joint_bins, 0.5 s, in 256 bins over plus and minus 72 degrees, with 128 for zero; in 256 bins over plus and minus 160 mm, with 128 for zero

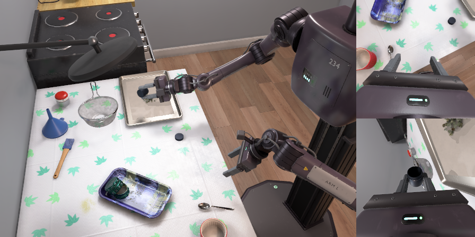R joints -18 39 3 88 19 -15 -29, 531 -567 121, 84 -47 -27, -9 38 -92, 38. L joints 19 32 -57 121 -38 -60 -114, 391 -38 134, 46 -41 -79, -67 -74 -1, 80. Torso joints 775. Camera 849 543 1053, -29 -66 -69, -91 41 -1

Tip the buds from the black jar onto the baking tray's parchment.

130 155 101 139 126 126 73 65 128 128 128 128 128 128 128 185 128
